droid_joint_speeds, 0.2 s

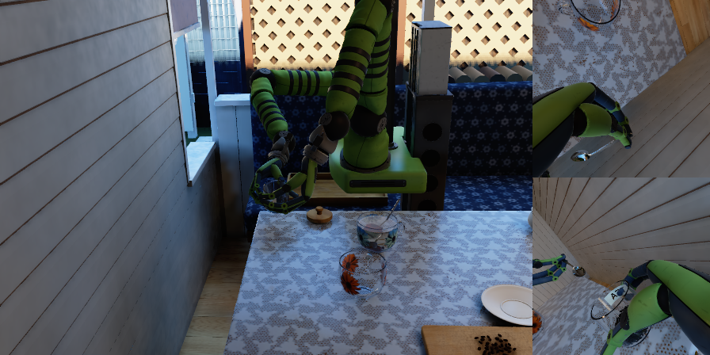R joints -17 85 50 102 15 -34 -15, 336 465 85, -39 77 -51, 88 47 4, 84, tips 15 -11 144, 24 88 144, 6 89 144. L joints 49 -3 -21 127 65 20 43, 348 703 191, 94 14 -32, 35 -29 89, 0, tips 15 -36 146, 23 -47 144, 7 -50 144. Torso joints 379. Camera 201 1884 724, 11 -92 -37, -99 -10 -5

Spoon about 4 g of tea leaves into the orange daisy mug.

[-0.82, -0.72, -0.64, -0.26, 1.58, 0.33, -0.60, 0.41, 0.000, 0.000, 0.000, 0.000, 0.000, 0.000, 0.000, 0.000, 0.000, 0.02, 0.01, 0.00, -0.05, -0.23, 0.13, 0.35, 1.00, 0.000, 0.000, 0.000, 0.000, 0.000, 0.000, 0.000, 0.000, 0.000, 0.000]
